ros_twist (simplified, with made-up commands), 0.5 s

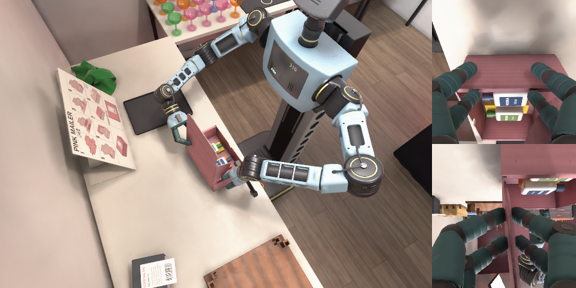R 529 -15 940, -3 87 -50, -100 -4 1, 0, tips 19 -3 127, 19 13 128, -19 19 128, -19 0 126. L 437 192 905, 0 -30 -95, 100 0 0, 57, tips 19 37 131, 19 -37 131, -19 -37 131, -19 37 131. Base. Camera 723 493 1886, -26 -42 -87, -86 50 2

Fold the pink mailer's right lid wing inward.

right_twist: {linear: {x: 0.000, y: 0.001, z: 0.000}, angular: {x: 0.00, y: 0.00, z: 0.00}}
right_gripper: {position: 0.000}
right_thumb: {thumb_x: 0.000, thumb_y: -0.010, thumb_z: 0.010}
right_index: {index_x: 0.000, index_y: 0.013, index_z: 0.013}
right_middle: {middle_x: 0.000, middle_y: 0.013, middle_z: 0.006}
right_ring: {ring_x: 0.000, ring_y: -0.015, ring_z: 0.014}
left_twist: {linear: {x: -0.013, y: 0.057, z: 0.124}, angular: {x: 0.10, y: 0.00, z: 0.05}}
left_gripper: {position: 0.057}
left_thumb: {thumb_x: 0.000, thumb_y: 0.000, thumb_z: 0.000}
left_index: {index_x: 0.000, index_y: 0.000, index_z: 0.000}
left_middle: {middle_x: 0.000, middle_y: 0.000, middle_z: 0.000}
left_ring: {ring_x: 0.000, ring_y: 0.006, ring_z: -0.002}
cmd_vel: {linear: {x: 0.000, y: 0.000}, angular: {z: 0.000}}
